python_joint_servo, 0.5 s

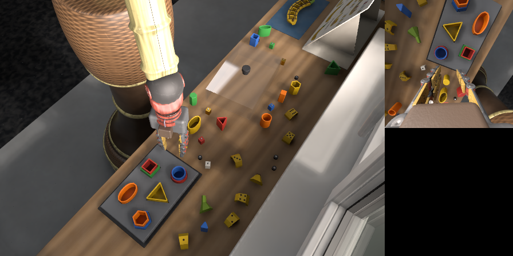R joints 20 26 44 92 -2 17 37, 493 -171 876, 0 -1 -100, -82 -57 1, 44. Torso joints 372. Base. Camera 859 -409 1684, -39 34 -85, 68 74 -2
arm.servo_j([0.351, 0.461, 0.776, 1.600, -0.031, 0.297, 0.638])
arm.gripper.move(0.044)
torso.move(0.372)
base.move(0.000, 0.000, 0.000)

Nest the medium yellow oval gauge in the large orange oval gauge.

arm.servo_j([0.142, 0.383, 0.857, 1.737, -0.027, 0.163, 1.178])
